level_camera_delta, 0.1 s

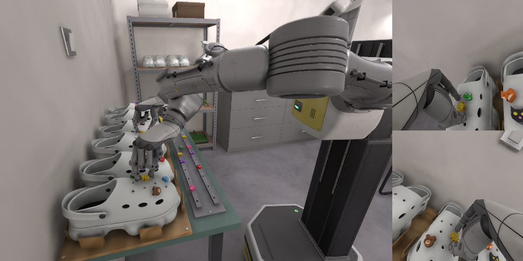R -219 304 733, -20 96 -19, -95 -24 -21, 14, tips 15 29 134, 16 72 135, 7 48 68, -11 47 60. L -137 303 428, -17 95 -24, 55 30 78, 15, tips 15 -29 135, 17 -72 136, 7 -49 68, -11 -46 60. Camera 430, 0 39 92, 100 1 0

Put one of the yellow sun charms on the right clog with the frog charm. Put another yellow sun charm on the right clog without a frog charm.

R501487503498500504502t499498500i500501500m500500500r500500500 L502487503497500503501t500501500i499500500m500502508r500503507
